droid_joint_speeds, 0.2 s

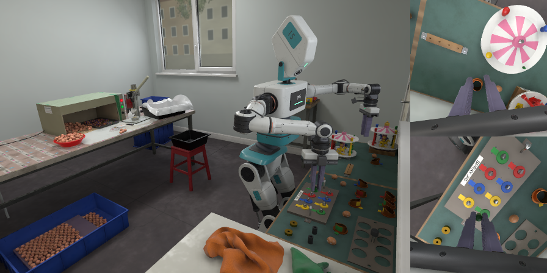R joints 91 75 -96 111 -92 85 -89, 405 -378 878, 0 -1 -100, 82 57 0, 14. L joints 91 59 -85 107 -87 96 -97, 440 288 942, 0 0 -100, -57 82 0, 26. Torso joints 339. Base. Camera 705 -1366 1448, -65 69 -33, 74 67 -4

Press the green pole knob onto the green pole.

[-0.04, -0.21, 0.05, 0.23, -0.02, 0.02, 0.44, 1.00, 0.00, 0.00, 0.00, 0.00, 0.00, 0.00, 0.00, 0.80, 0.000, 0.000, 0.000, 0.00]
